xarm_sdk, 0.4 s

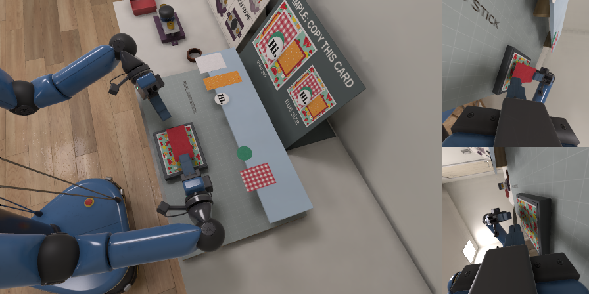R 583 -77 940, 0 98 -19, 0 -19 -98, 0. L 565 77 943, 26 -81 -53, 16 -50 85, 0. Base. Camera 561 -385 1630, 17 41 -90, 95 -32 3
right.set_servo_cartesian([582.6, -76.7, 940.1, -101.2, -0.1, 0.0])
right.set_gripper_position(0)
left.set_servo_cartesian([564.6, 77.5, 943.3, 121.9, -0.2, 18.0])
left.set_gripper_position(0)
base.move(0.0, 0.0, 0.0)

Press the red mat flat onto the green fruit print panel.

right.set_servo_cartesian([583.2, -80.8, 922.9, -104.1, 0.0, 0.4])
left.set_servo_cartesian([577.4, 38.0, 931.2, 121.9, -0.2, 18.0])
base.move(0.2, 0.0, 0.0)
